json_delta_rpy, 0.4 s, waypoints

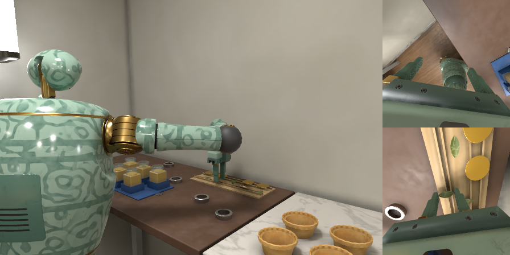R 450 -527 39, 0 1 -100, 80 -60 0, 38. L 481 236 153, 0 -1 -100, 0 -100 1, 110. Base. Camera -772 -491 435, 99 7 -14, 6 -100 -2

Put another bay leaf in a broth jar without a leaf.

{"right": {"position": {"x": -1.4, "y": 50.2, "z": 72.0}, "rotation": {"roll": 0.0, "pitch": -0.1, "yaw": 10.0}}, "left": {"position": {"x": -0.4, "y": 0.3, "z": -0.4}}, "base": {"forward": 0.0, "left": -0.1, "turn_left": 0.0}}
